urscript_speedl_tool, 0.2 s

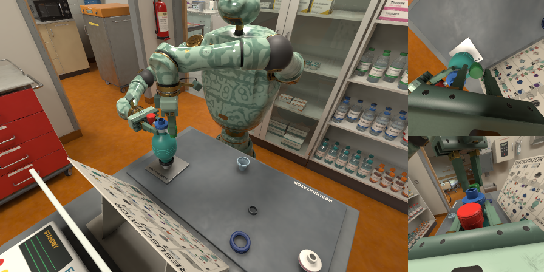R -145 420 591, 76 0 -64, -64 1 -76, 38. L -95 382 549, 0 100 0, 8 0 -100, 37. Base. Camera 625, 1 61 79, 100 -2 0

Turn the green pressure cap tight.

speedl(in_tool([0.000, 0.000, 0.000, 0.00, 0.00, 0.00]), a=5) # right
rq_move(177) # right
speedl(in_tool([-0.003, 0.003, -0.002, 0.01, -0.01, -2.01]), a=5) # left
rq_move(168) # left
set_base([0.000, 0.000, 0.00])
